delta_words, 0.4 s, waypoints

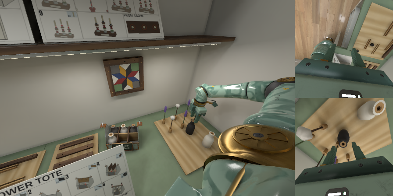R 314 505 503, 0 100 1, 4 1 -100, 50. L -626 403 -105, 0 100 0, -42 0 91, 50. Base. Head -42 34. Camera 1462, 0 56 83, 100 0 0

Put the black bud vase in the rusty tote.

R right 1 down 34 away 2 tipaway 0 L right 0 B500500500 E501500
